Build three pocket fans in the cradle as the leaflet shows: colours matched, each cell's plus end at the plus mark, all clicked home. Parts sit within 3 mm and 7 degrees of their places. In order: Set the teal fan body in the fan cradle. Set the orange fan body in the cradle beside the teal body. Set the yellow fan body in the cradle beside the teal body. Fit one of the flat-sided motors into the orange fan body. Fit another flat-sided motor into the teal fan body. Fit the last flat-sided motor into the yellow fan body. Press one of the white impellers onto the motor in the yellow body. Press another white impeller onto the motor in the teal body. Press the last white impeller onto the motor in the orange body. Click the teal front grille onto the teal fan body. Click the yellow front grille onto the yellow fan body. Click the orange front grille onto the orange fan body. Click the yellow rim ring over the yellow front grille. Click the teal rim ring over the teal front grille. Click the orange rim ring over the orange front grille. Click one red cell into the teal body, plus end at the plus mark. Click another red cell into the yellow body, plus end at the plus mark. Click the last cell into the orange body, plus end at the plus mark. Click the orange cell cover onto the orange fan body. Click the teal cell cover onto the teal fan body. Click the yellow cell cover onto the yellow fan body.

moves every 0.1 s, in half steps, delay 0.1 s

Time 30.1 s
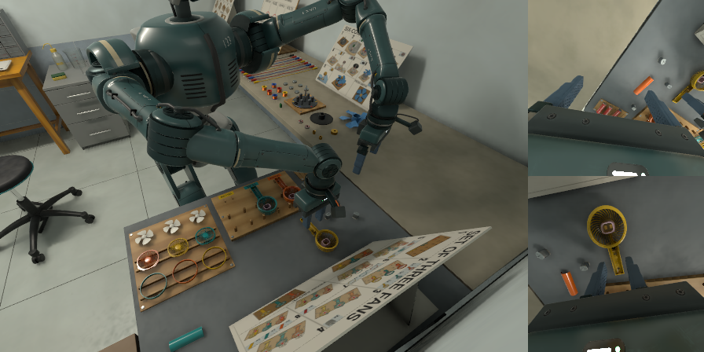C544 R529642352500600500416500446034e460563341 L573624393500600500435500424110e562534459

R501530502
R500528500
R500524500e504508505
R502516499
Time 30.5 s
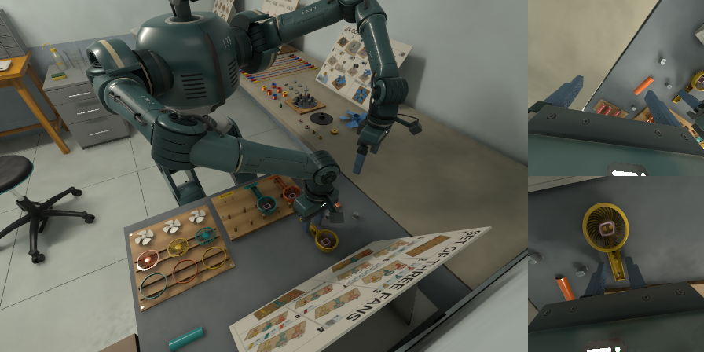C544 R529649352500600500416500446034e461566342 L573624393500600500435500424110e562534459

R500508500
hold
hold
hold
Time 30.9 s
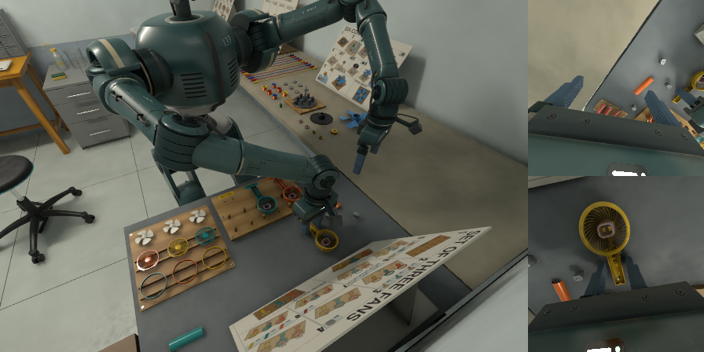C544 R529650352500600500416500446034e461567342 L573624393500600500435500424110e562533458

R500500500500500500466
hold
hold
hold
hold
